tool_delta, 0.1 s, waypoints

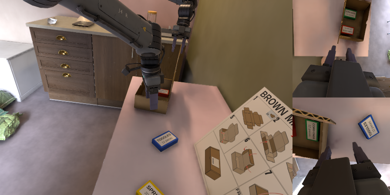R 58 369 579, 14 99 2, 19 0 -98, 71. L 195 261 936, -12 88 -45, -98 -3 21, 36. Base. Camera 474, 5 52 85, 100 -10 0

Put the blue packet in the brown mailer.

R505530504502499486502 L500500500 B500500500
